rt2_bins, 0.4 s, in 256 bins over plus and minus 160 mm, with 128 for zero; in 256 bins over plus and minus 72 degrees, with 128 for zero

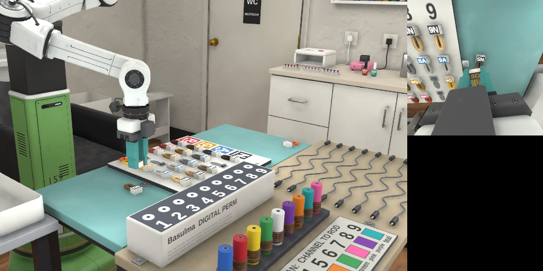R 714 -196 79, 0 0 -100, 14 -99 0, 24. Base. Camera 1502 -888 494, -60 73 -31, 77 64 2

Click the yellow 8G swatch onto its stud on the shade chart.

0 103 194 122 128 128 119 254 128 128 128
